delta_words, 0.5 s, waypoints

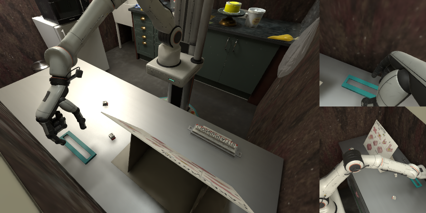R -350 507 339, 29 93 -22, -58 -1 -81, 44, tips 21 22 177, 21 111 178, 9 62 106, -14 57 94, -30 55 85. Base. Camera 585, 0 72 69, 100 -1 0

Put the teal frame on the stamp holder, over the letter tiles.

R left 5 down 45 near 16 tipnear 3 cw 1 tipright 2 open 1t500500500i499500500m500500499r500500499l500500500 B500500500
